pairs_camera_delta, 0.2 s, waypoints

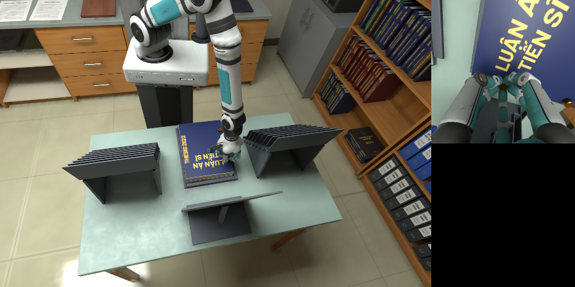R 56 57 1057, -3 58 81, 38 -75 55, 15, tips 0 -15 146, 15 -4 145, 9 13 146, -10 13 146, -15 -5 146. Base. Camera 978, 8 -57 -82

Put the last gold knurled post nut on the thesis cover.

position x=-1 y=-2 z=+3 rotation rx=+1.0 ry=-13.9 rz=-19.4 grip=-15 thumb thumb_x=+0 thumb_y=+7 thumb_z=-4 index index_x=-10 index_y=+4 index_z=-6 middle middle_x=-6 middle_y=-9 middle_z=-6 ring ring_x=+6 ring_y=-9 ring_z=-6 little little_x=+9 little_y=+4 little_z=-5 | base forward=+0 left=+0 turn_left=+0.0
